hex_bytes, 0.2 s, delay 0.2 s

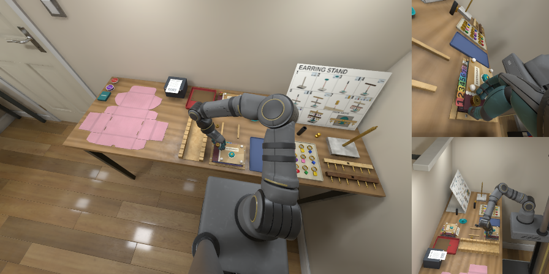R 60 667 347, 1 100 0, 79 0 -62, 29, tips 12 19 105, 17 62 105, 3 59 105. Base. Head 9 60. Camera 708, 0 86 50, 100 0 0

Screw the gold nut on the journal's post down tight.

800800800800800800B168068308048007E580080D7E5801800800800800800
